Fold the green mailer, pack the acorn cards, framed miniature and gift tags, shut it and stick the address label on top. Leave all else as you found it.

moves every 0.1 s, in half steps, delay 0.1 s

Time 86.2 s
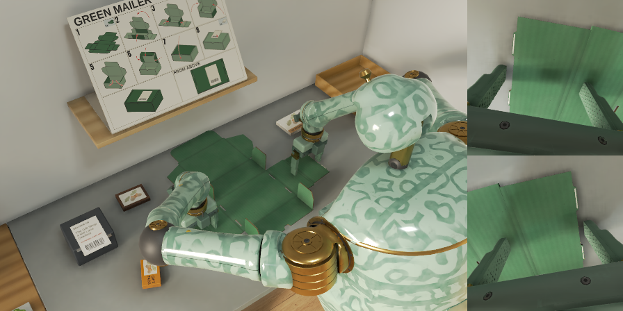C544 R556805544496600497578505562099e624721539 L472803475503600503579496562099e459721408

R481502484498498501500 L523500515502498499500
R480494483500498500500 L521492515498498501500
R487486489503500498500 L512484509496498505500
R487478489507500492500 L514476509493500510500
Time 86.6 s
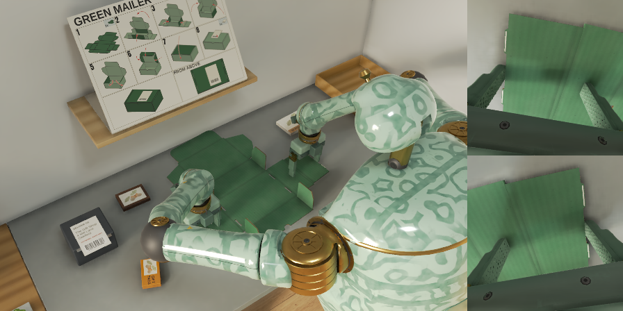C544 R555804543501600501578499562101e621720539 L474802477499600499578501563101e460720411

R486474488511500487500 L518474511489502513500
R483474483509500488500 L521474515491502512500
R479474481507500492500 L520474517495500506500
R476472478500500500500 L526472518
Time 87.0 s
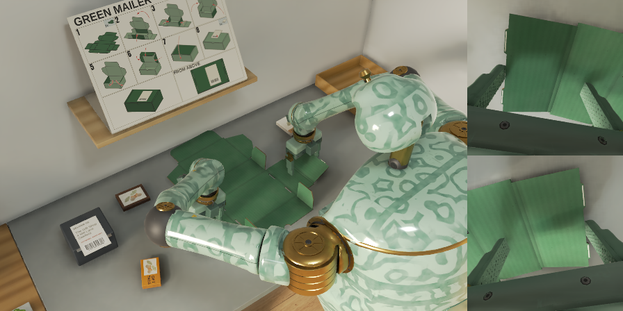C544 R553799542511599509578486562101e614716539 L475797478490599492577513562102e462715418

R479474481493500510500 L522476516507502490500
R500498497482500523500 L500500497516502478500
R523526518475500531500 L477526479523502471500
R525540521477500529500 L475540476523500471500
